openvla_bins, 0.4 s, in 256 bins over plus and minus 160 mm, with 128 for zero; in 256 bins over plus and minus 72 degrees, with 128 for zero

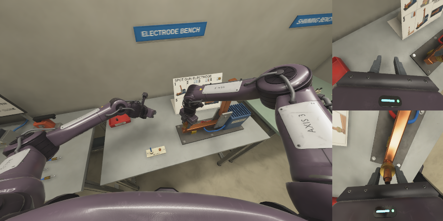R 134 92 739, 0 64 77, 60 62 -51, 41. L -95 7 737, 29 5 96, 89 35 -29, 36. Base. Head 2 50. Camera 765, 0 -64 -77

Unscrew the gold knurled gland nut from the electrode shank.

128 128 128 128 125 124 121 128 128 128 128 128 128 83 128 128 128 128 128
